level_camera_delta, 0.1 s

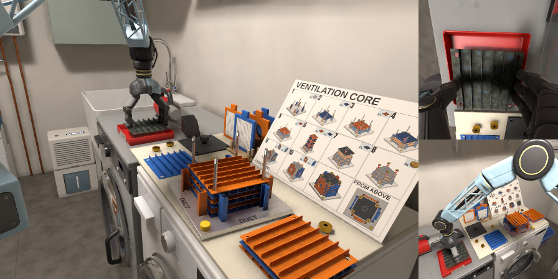R -243 336 1066, 1 100 1, 87 -1 50, 114, tips 0 -71 176, 30 67 178, 0 67 178, -30 67 178. Base. Camera 402, 1 36 93, 100 -3 0

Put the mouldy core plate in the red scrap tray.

R490502503500500500485t500517501i500490501m500490501r500491501 B500500500
